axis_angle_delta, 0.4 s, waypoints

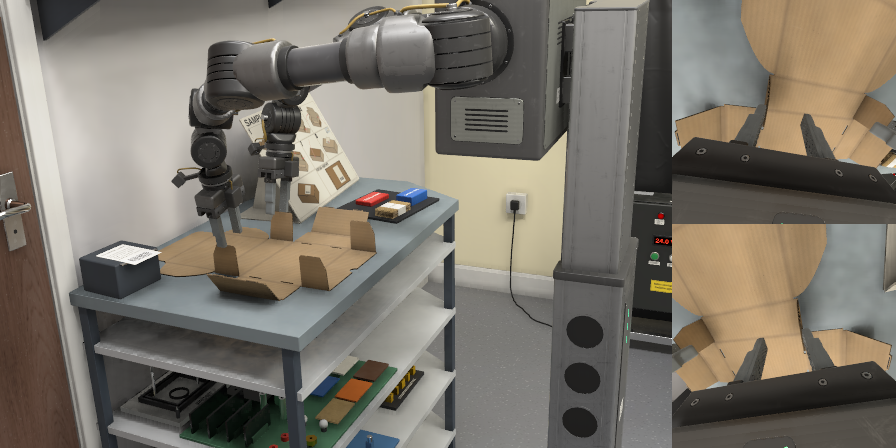R 619 -113 87, 2 21 -98, -2 -98 -21, 50. L 624 81 88, 1 -21 -98, -3 -98 20, 50. Base. Camera -297 1376 628, 43 -84 -32, -90 -44 -5

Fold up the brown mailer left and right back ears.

right position: 0.0 4.3 -3.5; rotation: 1.00 0.03 0.02 12.1; gripper: 5.0
left position: -0.1 -4.2 -3.6; rotation: -1.00 0.05 -0.03 11.7; gripper: 5.0
base: 0.0 0.0 0.0
